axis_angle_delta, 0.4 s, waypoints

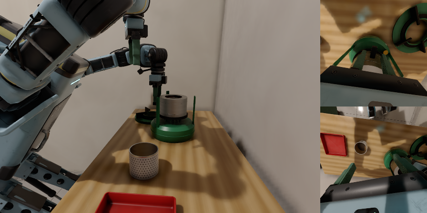R 402 -158 359, 0 0 -100, 0 100 0, 110. L 535 50 178, 0 0 -100, 52 86 0, 42. Base. Camera 334 -757 361, 25 93 -26, 97 -26 1

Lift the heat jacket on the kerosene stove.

right position: 0.0 0.0 0.0
left position: 0.0 -0.1 -3.5; rotation: 0.00 0.51 0.86 0.4; gripper: 0.2
base: 0.0 0.0 0.0
